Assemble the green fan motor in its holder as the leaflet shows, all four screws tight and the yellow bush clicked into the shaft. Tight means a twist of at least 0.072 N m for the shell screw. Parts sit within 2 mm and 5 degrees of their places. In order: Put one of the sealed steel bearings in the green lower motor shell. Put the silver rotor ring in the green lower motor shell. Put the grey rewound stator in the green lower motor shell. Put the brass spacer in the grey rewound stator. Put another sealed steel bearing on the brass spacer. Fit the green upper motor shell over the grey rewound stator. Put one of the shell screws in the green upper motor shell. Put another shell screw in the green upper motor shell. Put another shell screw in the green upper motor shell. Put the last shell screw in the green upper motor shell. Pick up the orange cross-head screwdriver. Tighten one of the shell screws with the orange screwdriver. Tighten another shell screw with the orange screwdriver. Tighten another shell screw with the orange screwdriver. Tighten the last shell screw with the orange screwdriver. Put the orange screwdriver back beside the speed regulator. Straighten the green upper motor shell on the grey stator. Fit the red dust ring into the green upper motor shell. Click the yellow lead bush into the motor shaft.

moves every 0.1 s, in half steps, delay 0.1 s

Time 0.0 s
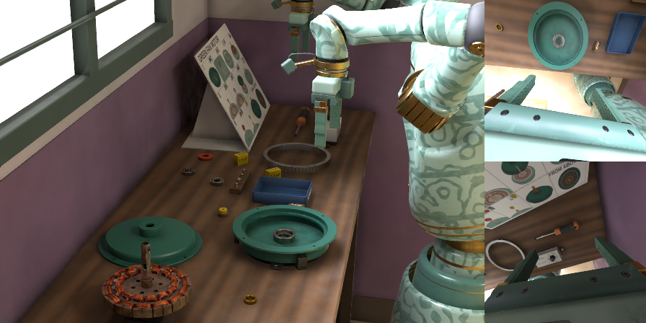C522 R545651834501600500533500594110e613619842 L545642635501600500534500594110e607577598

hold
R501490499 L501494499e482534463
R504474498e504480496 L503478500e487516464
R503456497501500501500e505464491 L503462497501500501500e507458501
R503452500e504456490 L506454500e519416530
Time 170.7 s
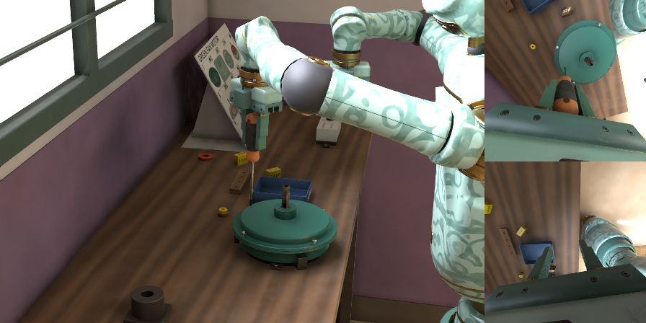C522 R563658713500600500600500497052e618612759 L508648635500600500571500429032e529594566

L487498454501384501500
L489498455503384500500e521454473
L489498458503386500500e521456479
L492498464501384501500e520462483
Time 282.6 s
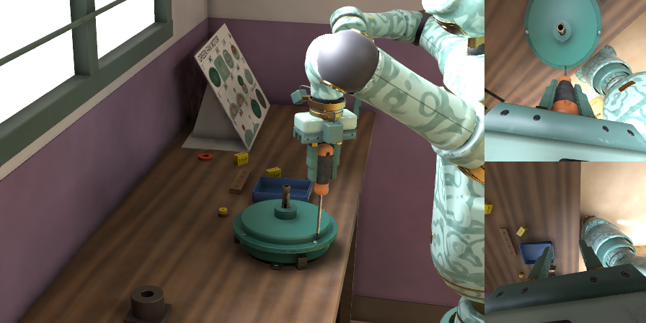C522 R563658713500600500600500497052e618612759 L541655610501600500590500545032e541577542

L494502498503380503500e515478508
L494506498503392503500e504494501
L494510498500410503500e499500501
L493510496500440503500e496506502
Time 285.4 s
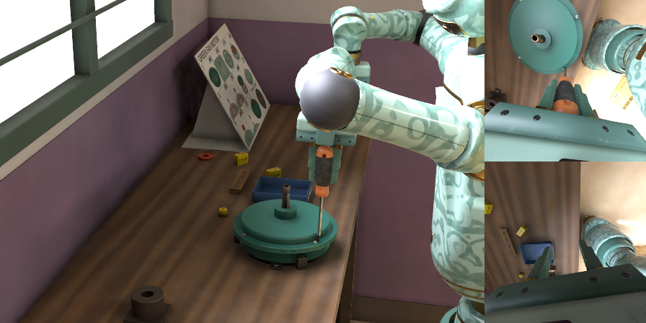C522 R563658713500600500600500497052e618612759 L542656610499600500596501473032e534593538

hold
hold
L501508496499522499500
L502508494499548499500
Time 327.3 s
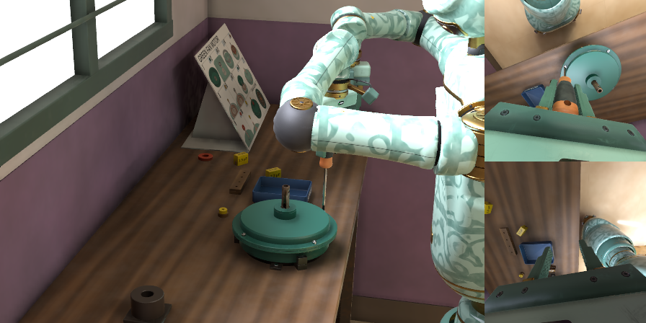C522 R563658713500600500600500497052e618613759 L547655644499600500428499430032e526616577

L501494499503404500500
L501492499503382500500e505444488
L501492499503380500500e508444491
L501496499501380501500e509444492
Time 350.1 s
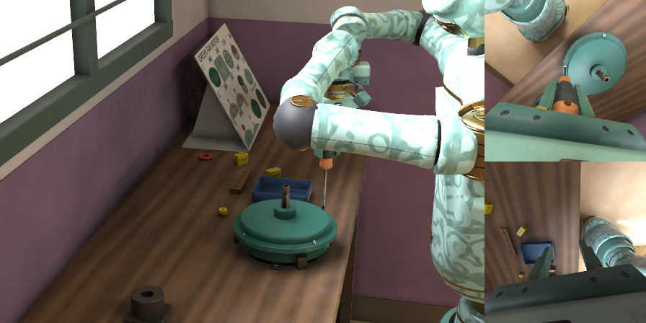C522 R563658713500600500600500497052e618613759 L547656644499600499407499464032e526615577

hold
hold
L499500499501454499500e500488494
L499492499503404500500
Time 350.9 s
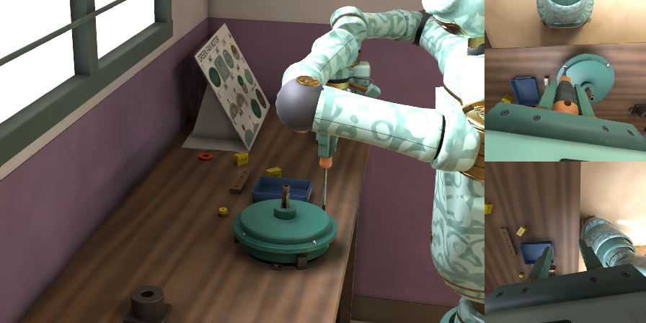C522 R563658713500600500600500497052e618613759 L547655644500600499464499407032e527606575

L501498496504382501500
L503498497503380500500
L503498500503382500500
L503498500503380500500
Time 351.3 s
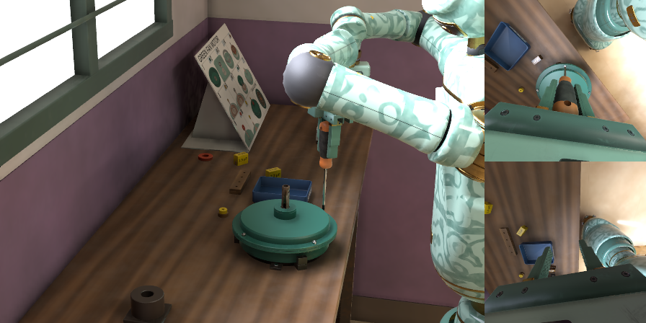C522 R563658713500600500600500497052e618613759 L547655643500600500549500413032e530594574

L503498500501382501500
L503498500501380501500
L500498500503380500500
L500500500503386500500
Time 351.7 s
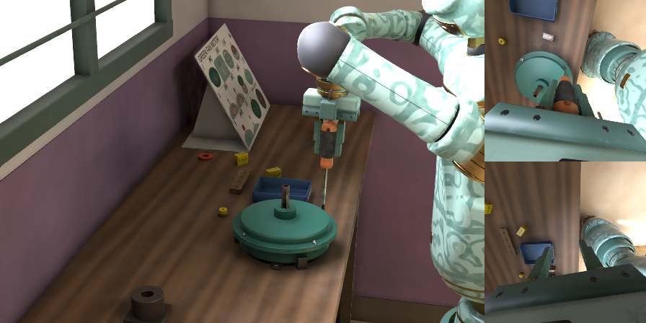C522 R563658713500600500600500497052e618613759 L548655644500600500598500482032e535582575

L500506500503412500500
L503510500501438501500
L500510500501464501500
L500510500500488500500
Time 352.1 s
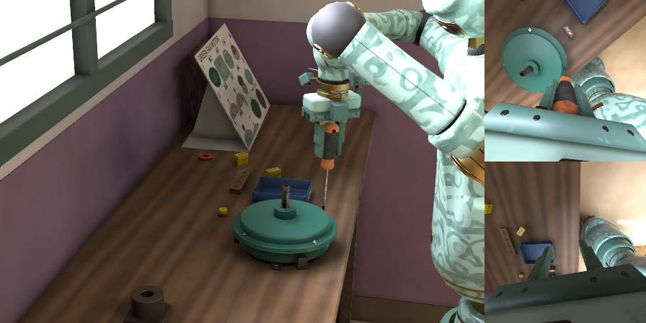C522 R563658713500600500600500497052e618613759 L548655644500600500592500540032e540574577

L499508499500538500500
L500508497499586499500
L500508497499612499500
L499508499497614500500
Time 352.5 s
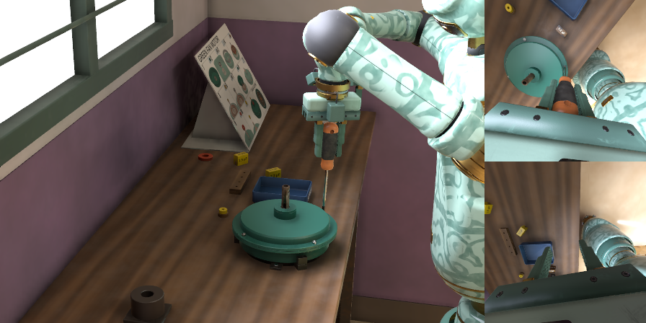C522 R563658713500600500600500497052e618613759 L548656644500600500600500506032e538577576

L499508499499576499500
hold
L501508499500508500500
hold
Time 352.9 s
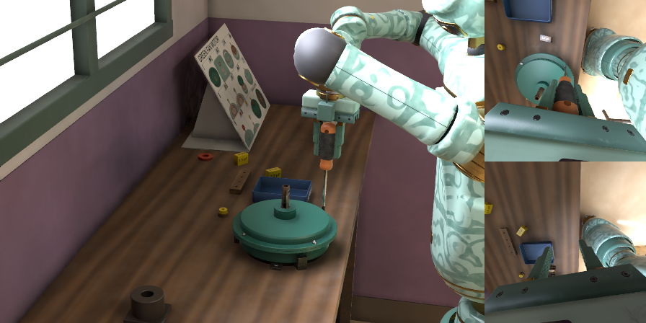C522 R563658713500600500600500497052e618613759 L547656644500600500593500464032e534585575

L500508500500506500500
L500508500500520500500
L500508500500542500500
L500508500499578499500
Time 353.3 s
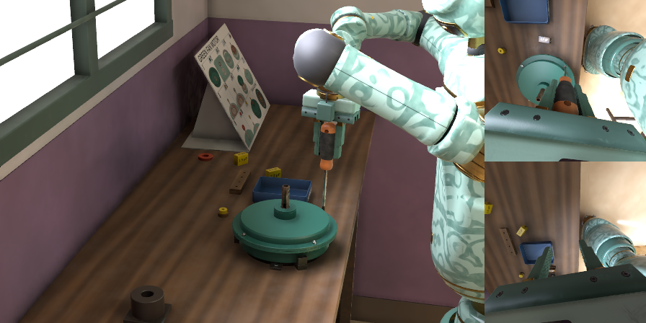C522 R563658713500600500600500497052e618613759 L548656644500600500589500455032e533585575

L499508499499600499500
L499508499499572499500
L500508497501532499500
hold
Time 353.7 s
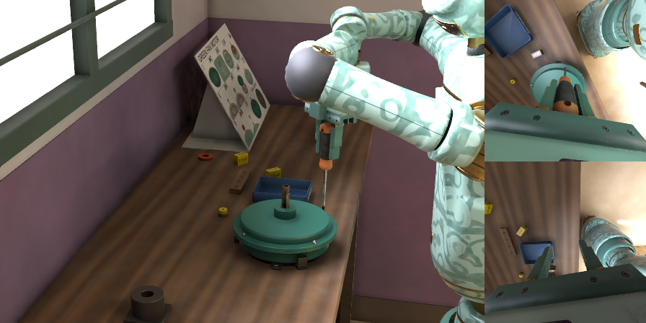C522 R563658713500600500600500497052e618613759 L547656644500600500556500417032e530592574

L500508500500504500500
hold
hold
L500508500500548500500
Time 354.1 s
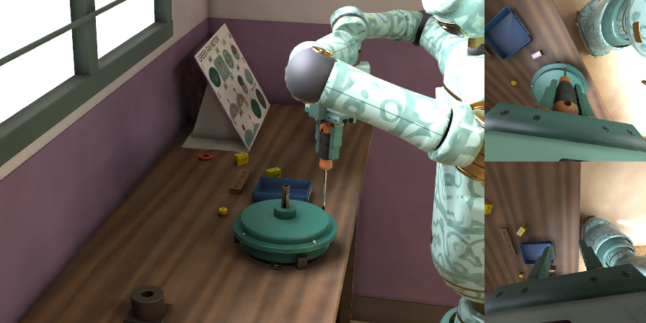C522 R563658713500600500600500497052e618613759 L547656644500600500556500417032e530593574

L500508500499584499500
L500508500499566499500
hold
L501508499501510499500
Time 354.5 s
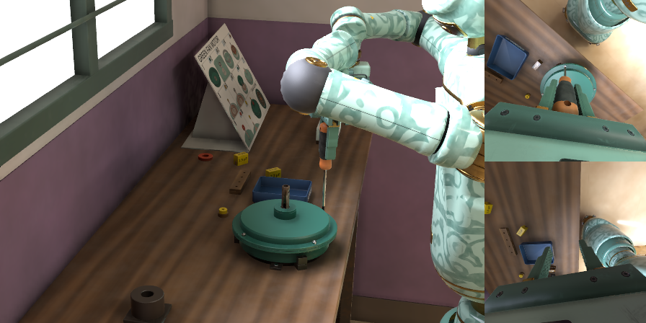C522 R563658713500600500600500497052e618613759 L547656644500600499521499402032e529597575

hold
hold
L500482500
R498498496499502501500 L497458500
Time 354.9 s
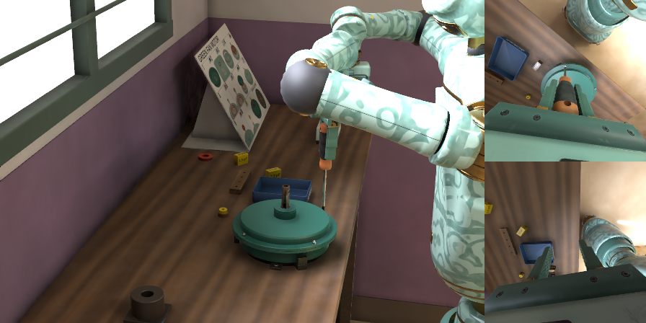C522 R563658713500600500600500497052e618613759 L547656644500600500520500402032e529598574

R486488474490508505500 L481442510504502498500
R473478449481516512500 L469444520510494498500
R456470423468524517500 L465450525525476487500
R442462406459530519500 L469462526538458478500
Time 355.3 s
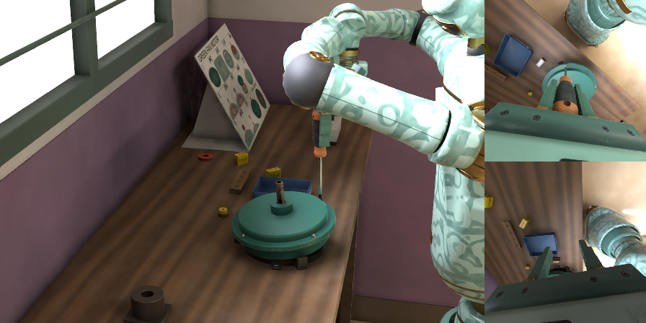C522 R559655706494599491599505488052e615613759 L543648645505600501524500403032e529595574

R434456393454532518500 L475470526544448469500
R434454391451534518500 L477488523539446459500
R434454393449532516500e458510490 L475506526536448454500
R439456400450528514500 L472508526531450453500
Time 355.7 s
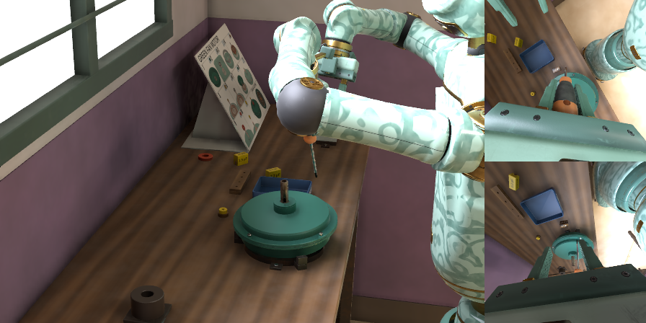C522 R546646684477590463593508463052e606614757 L537643651521592534561515422032e527603563

R450462418457524510500 L470502524527454449500
R464470438466518508500 L470496522524460452500
R480482466479510505500 L480498514515476468500
R494492486
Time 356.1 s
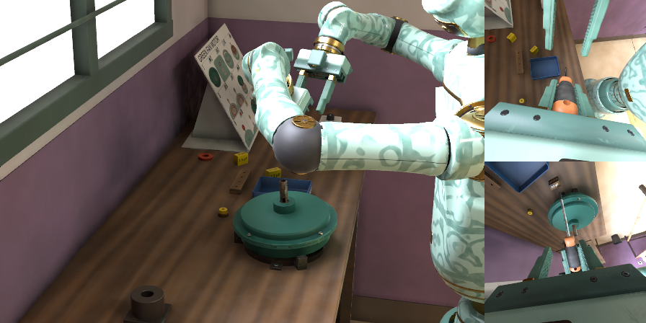C522 R536639668466576445585500448052e598616754 L530644656535573559585502447032e525616555

R500496497 L501498501
hold
hold
hold
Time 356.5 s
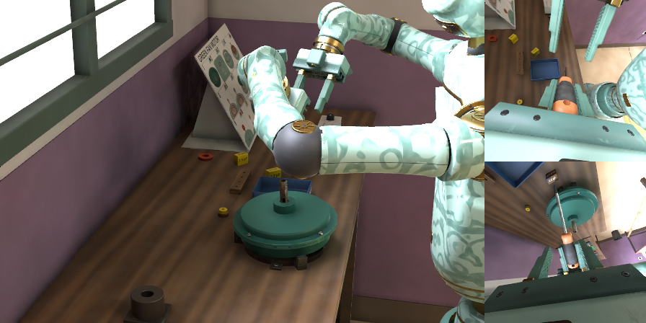C522 R536638667465575443585500447052e597617754 L530644656536571560586501448032e525618554

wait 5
R501500499
hold
hold
hold
R493516483497500500500
R487532467496502502500
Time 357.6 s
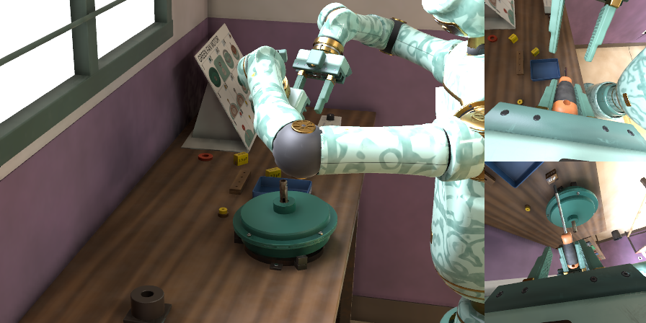C522 R536639667465575443585500447052e597617754 L530644656536572560585501448032e525618554

R484540461496502502500
R484536467
R487530472
R489522479
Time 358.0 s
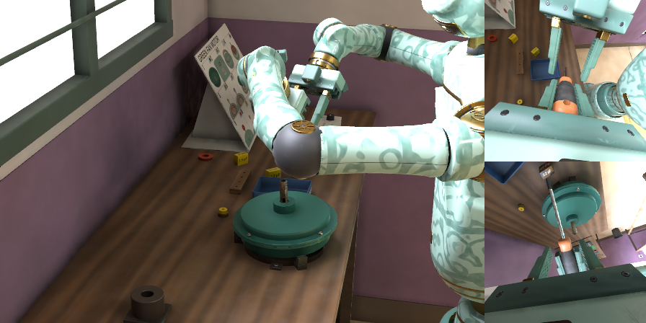C522 R533646660464573442585499447052e591621751 L530644656536572560586501448032e525618554

R494512489
R498504496 L501500499501498499500
hold
hold
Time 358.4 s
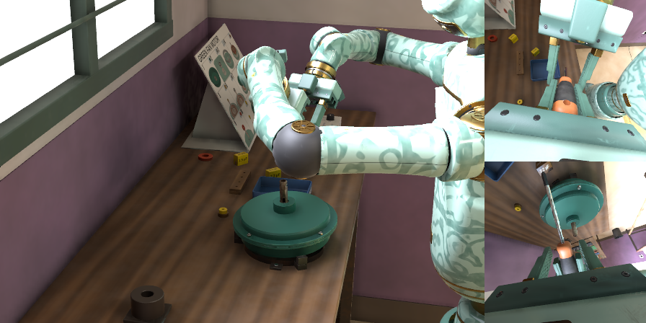C522 R531649657464573442585499447052e589622749 L530644656536571560586501449032e525618554

R500498500499500501464
L501498501
R503500500
hold
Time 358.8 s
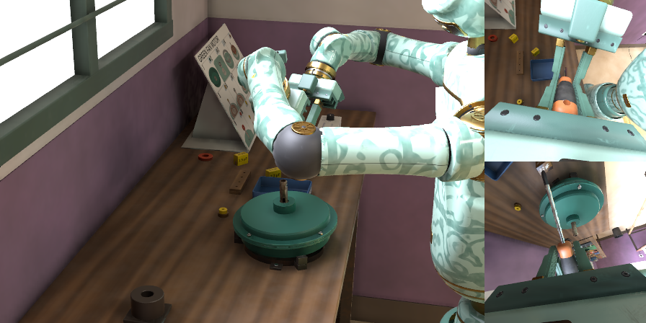C522 R531649657464572441585499447026e589623749 L530644656536571561586501449032e525619554

hold
hold
L500498500500500500524
hold
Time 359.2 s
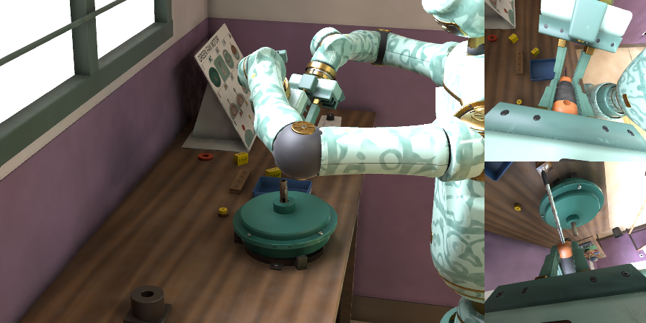C522 R531650657464572441585499447025e589623749 L530644656536571560586500449033e525619554

R500498500500500500500
hold
L495488490
L484466473
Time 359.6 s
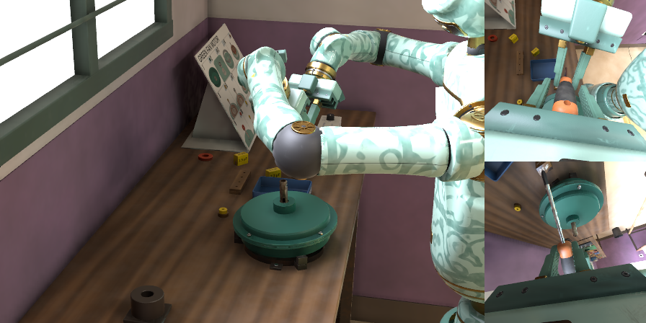C522 R531650657464572441585499447025e589623749 L530644656536571560586500449056e525618554

R501502520498510490500 L472442453
R502510555496526475500 L464426438e510454458
R501516589494540462500 L469442427496498502500e514458448
R499520609495552455500 L485482417487494502500
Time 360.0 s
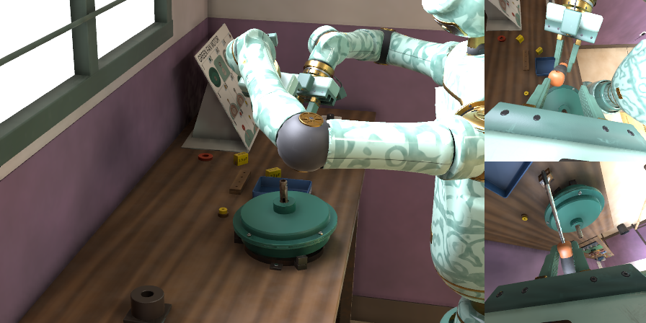C522 R531651665466575444576488437025e592623751 L523631645535571561586501449056e527613548

R500524618496558451500 L496516400480492501500
R500524620497560452500 L499528381476490503500
R500522620497562455500 L499532368472488504500
R500522620499564456500 L502534365472486504500
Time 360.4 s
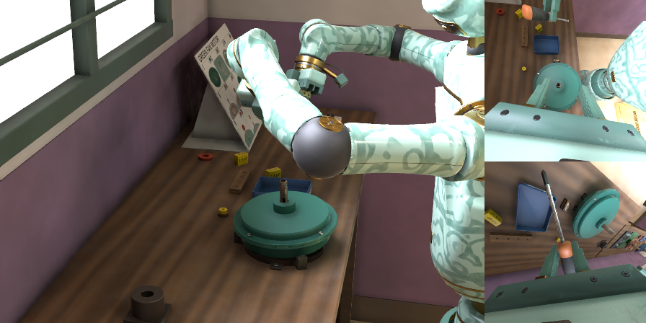C522 R530656689472585455536465413025e602622755 L523634623530580552589496455056e532609533

R500522623500566457500 L501534364472486504500
R500522620502566462500 L501534364472486504500
R500522620503568463500e513488503 L501534364472486507500
R500522623505570464500 L501534364472484507500
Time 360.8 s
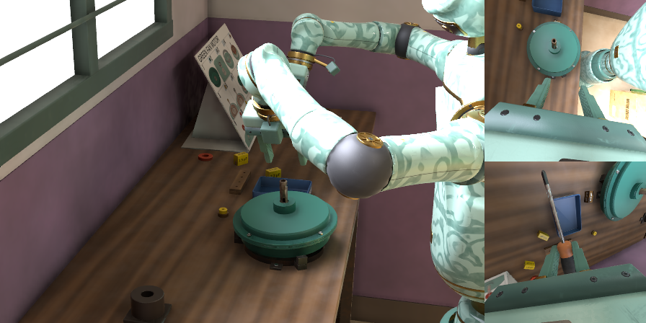C522 R529661715480592466482463409025e608620757 L523641595522589539594492466056e543609514

R500522623507570468500 L502534362472484507500
R500522623508570470500 L502532362472484507500
R500522623511572472500 L501532364474484509500
R499520622513572474500 L499532365475484510500
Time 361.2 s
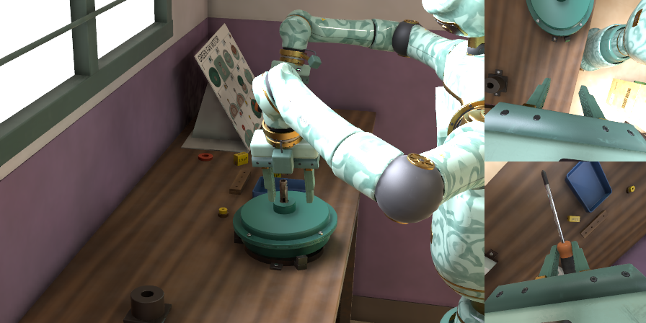C522 R528666741488597479432476430025e608619757 L524648567513596524598492479056e558611500

R499520622514574478500 L499532363475484510500
R499520622514574481500 L501532364475484510500
R500520615515570484500 L503530374476484508500
R500518602515562486500 L502524389479486508500
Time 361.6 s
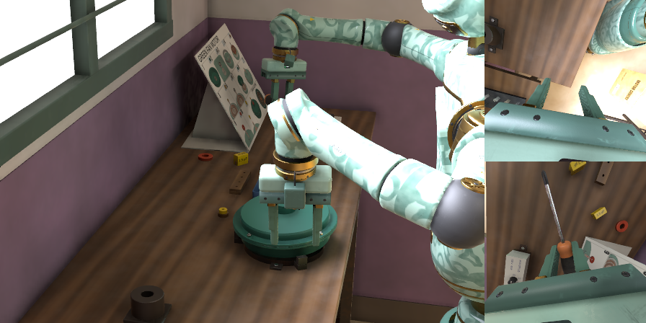C522 R528670766496600492403494475025e602618755 L524655539504600509600497492056e574616491

R499510574514544491500 L500516422485490508500
R499504537510522495500 L501508463
L501502490
hold
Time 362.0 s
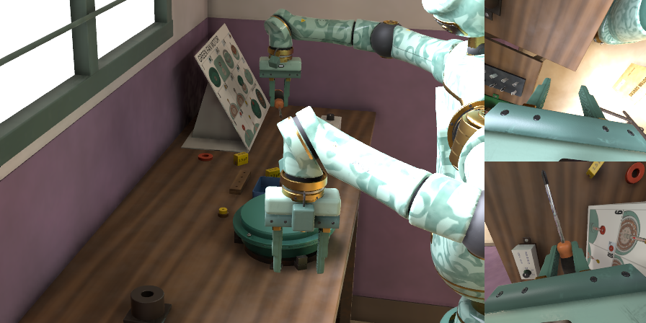C522 R527673779500600500400500501025e595618752 L524658526499600501600501498056e584618487

L501500499
hold
hold
R499498499
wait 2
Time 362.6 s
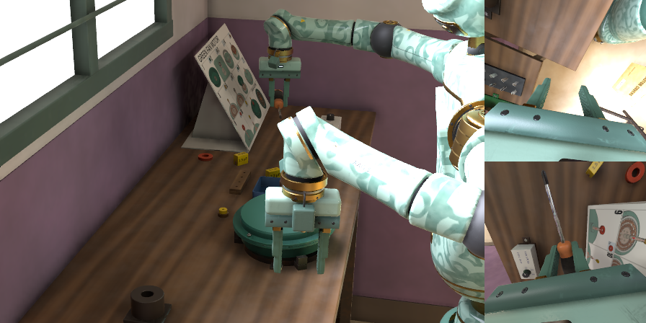C522 R527673779500600500400500500025e594618752 L524658526499600500600501498056e584618487

hold
B501499498
B504497494
B509493488
B514490481
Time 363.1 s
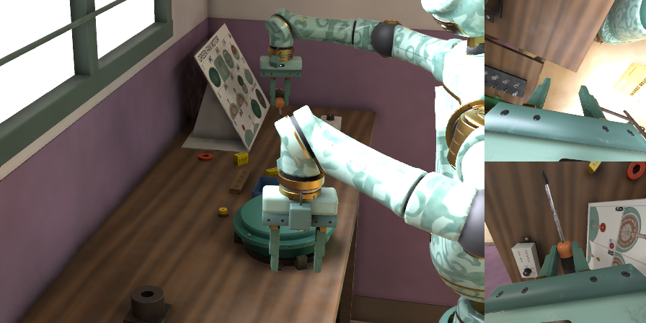C522 R528672781500600501400500502025e595618753 L523658528499600501600501497056e582618489

B518487475
B521484471
B523482468
B523482467
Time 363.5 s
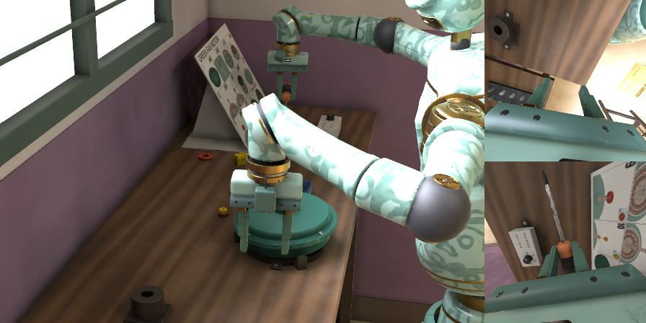C522 R534673797500600500400500509025e598618763 L510658545499600501599501489056e568618500

B523482467
B522483470
B519485473
B516488478
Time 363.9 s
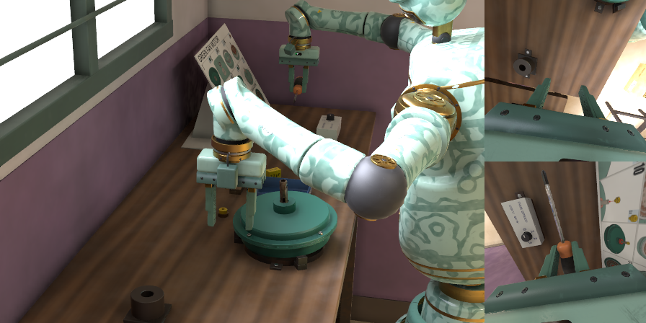C522 R544673815500600500402500518025e605618775 L496658567499600500598501480056e549618516

B512491484
B507495491
hold
hold
